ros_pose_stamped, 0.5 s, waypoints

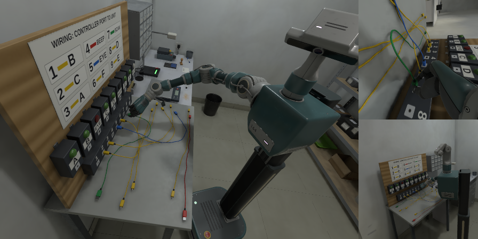R 549 -496 864, 67 -28 -69, 39 92 0, 4, tips 16 34 124, 16 60 125, 7 45 62, -10 43 56, -22 42 51. Base. Camera 611 337 1562, -32 -69 -65, -94 30 15
pose: {position: {x: 0.5495, y: -0.4960, z: 0.8643}, orientation: {x: 0.180, y: 0.901, z: -0.079, w: 0.387}}
gripper: {position: 0.0039}
thumb: {thumb_x: 0.0162, thumb_y: 0.0335, thumb_z: 0.1244}
index: {index_x: 0.0157, index_y: 0.0601, index_z: 0.1255}
middle: {middle_x: 0.0065, middle_y: 0.0448, middle_z: 0.0625}
ring: {ring_x: -0.0099, ring_y: 0.0431, ring_z: 0.0561}
little: {little_x: -0.0217, little_y: 0.0417, little_z: 0.0514}
base: {forward: 0.0000, left: 0.0000, turn_left: 0.000}

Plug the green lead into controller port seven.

pose: {position: {x: 0.5516, y: -0.4974, z: 0.8630}, orientation: {x: 0.180, y: 0.901, z: -0.080, w: 0.387}}
gripper: {position: 0.0000}
thumb: {thumb_x: 0.0171, thumb_y: 0.0484, thumb_z: 0.1195}
index: {index_x: 0.0185, index_y: 0.0462, index_z: 0.1205}
middle: {middle_x: 0.0065, middle_y: 0.0444, middle_z: 0.0632}
ring: {ring_x: -0.0101, ring_y: 0.0430, ring_z: 0.0558}
little: {little_x: -0.0212, little_y: 0.0417, little_z: 0.0513}
base: {forward: 0.0001, left: 0.0001, turn_left: 0.000}
